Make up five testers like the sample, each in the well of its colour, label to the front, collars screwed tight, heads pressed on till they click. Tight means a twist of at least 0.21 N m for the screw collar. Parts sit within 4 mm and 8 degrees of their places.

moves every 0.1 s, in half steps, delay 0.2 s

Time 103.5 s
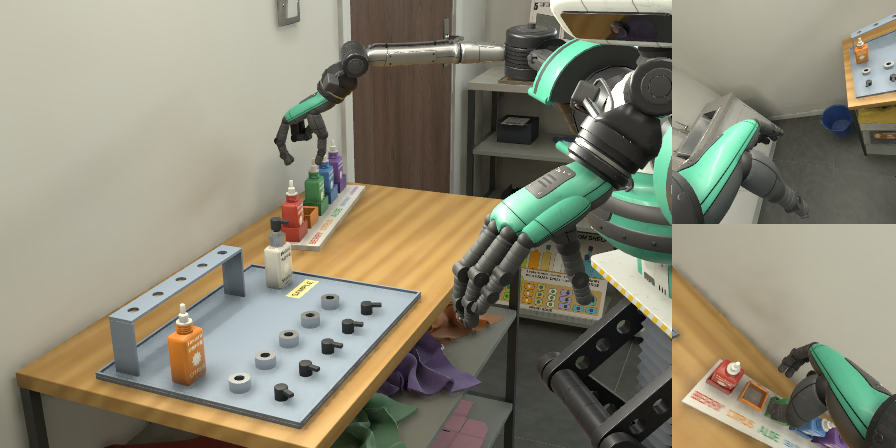C520 R477619674500600500403500525045t515517624i523577626m506576626r490540566l478539559e586571673 L542590442500600501599499517096t515512623i521394624m504394625r487393622l472396602e625597422

R475496394498504500500
R475496392498504500500
R475496392500504500500e439526480
R475498392500504500500e434524473
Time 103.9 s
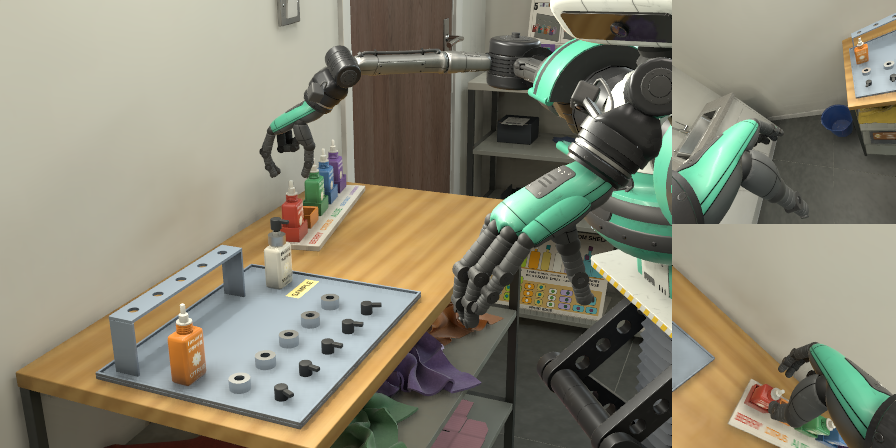C520 R472619651500600500404500528044t515517624i523577626m506576626r490540566l478539559e577576671 L542590442500600501598499517096t515512623i521394624m504394625r487393622l472396602e625597422

R475496394500504500500e429522466
R477498392500504498500
R475496392500504500500
R475496392500504500500
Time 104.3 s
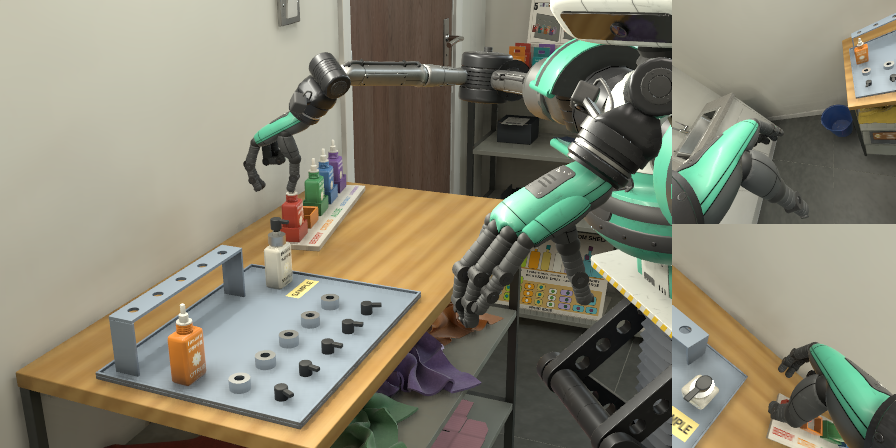C520 R467618628500600500405500531044t515517624i523577626m506576626r490540566l478539559e563581665 L542590442500600501598499517096t515512623i521394624m504394625r487393622l472396602e625597422

R475498394500504500500
R477498394500504500500
R477498392500504500500e434506429
R475498392500504500500e439502424
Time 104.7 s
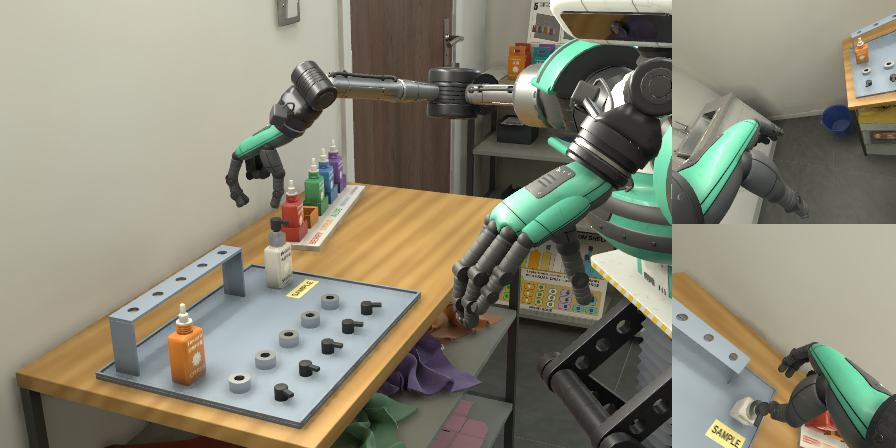C520 R462617605500600500406500534044t515517624i523577626m506576626r490540566l478539559e547586654 L542590442500600501598499517096t515512623i521394624m504394625r487393622l472396602e625597422

R475498392500504502500e444500418
R477498392500504502500
R477498394500504500500
R475498394500504500500
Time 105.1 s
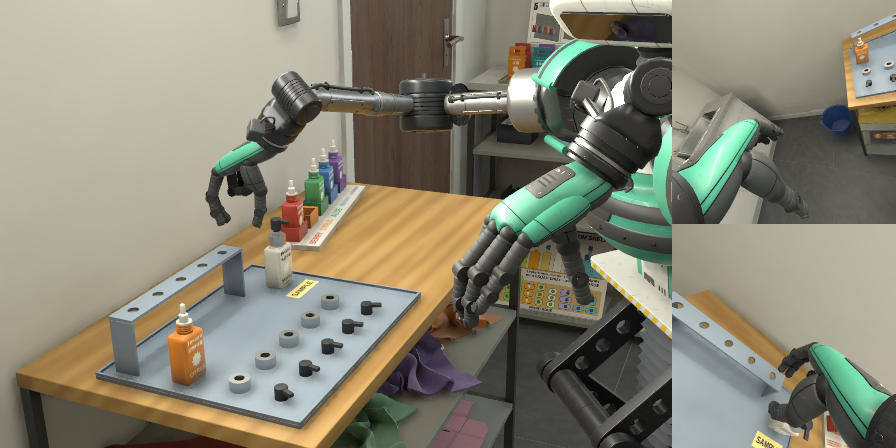C520 R456617582500600500407500537044t515517624i523577626m506576626r490540566l478539559e534587637 L542590442500600501598500517096t515512623i521394624m504394625r487393622l472396602e625597422

R475496392500504502500
R477496392
R477498394500502502500
R477500394500504502500e493476387
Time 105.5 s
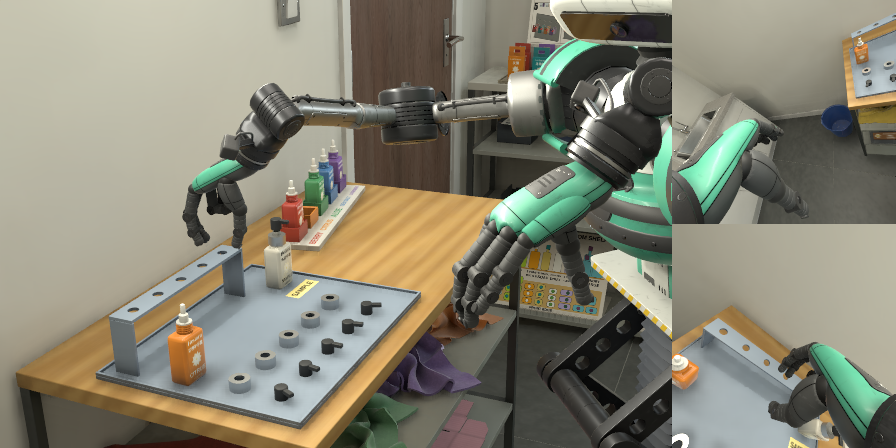C520 R451617559501600500408501540044t515517624i523577626m506576626r490540566l478539559e525586616 L542590442500600501598499517096t515512623i521394624m504394625r487393622l472396602e625597422

R476506398
R478512409
R484518432
R490520457
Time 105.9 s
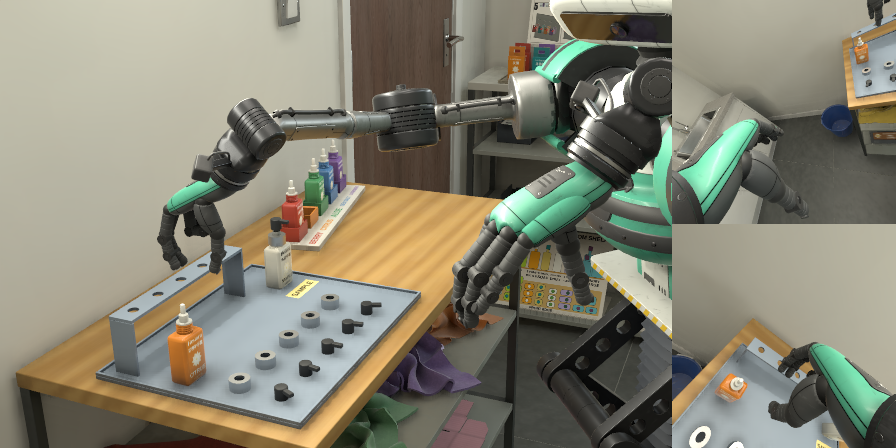C520 R447617537500600500409500542044t515517624i523577626m506576626r490540566l478539559e524582591 L542590442500600501598499517096t515512623i521394624m504394625r487393622l472396602e625597422

R493512480
hold
hold
hold
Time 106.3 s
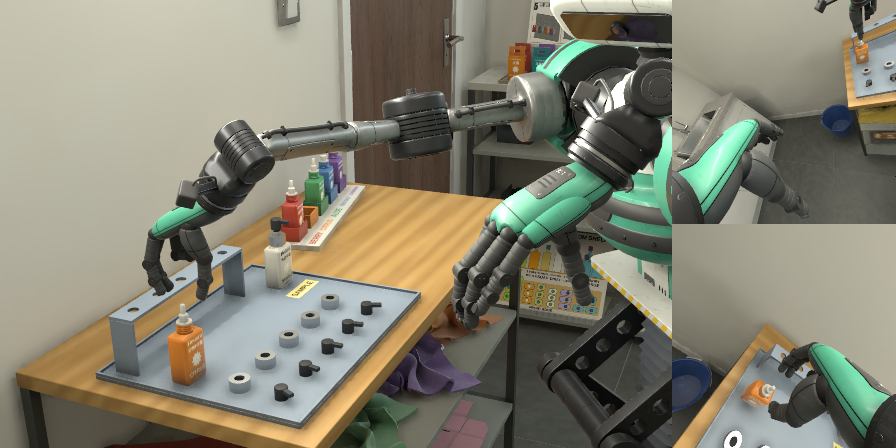C520 R444621526500600500409500542044t515517624i523577626m506576626r490540566l478539559e527580577 L542590442500600501599499517096t515512623i521394624m504394625r487393622l472396602e625597422

R498516502e498494502
R498530502e498496502
R497542504e500504502
R500548502e498512500
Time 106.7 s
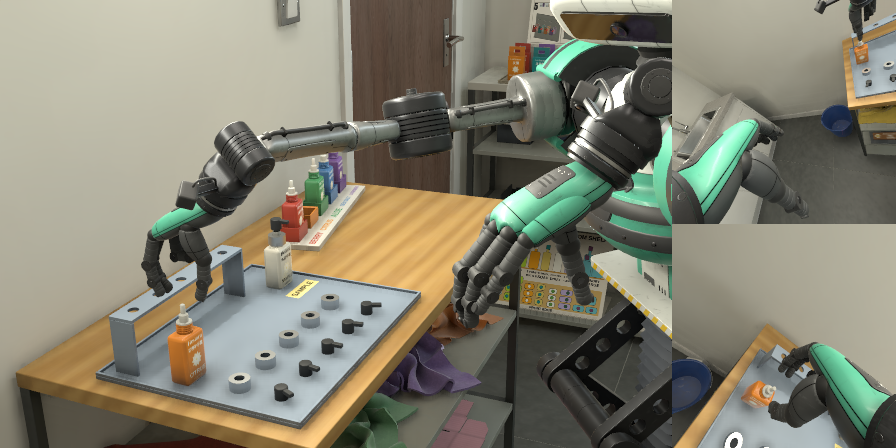C520 R444622526500600500409500542044t515517624i523577626m506576626r490540566l478539559e527580577 L542590442500600501598499517096t515512623i521394624m504394625r487393622l472396602e625597422

R500552502e500518500
R502550500
R500542500
R500536500
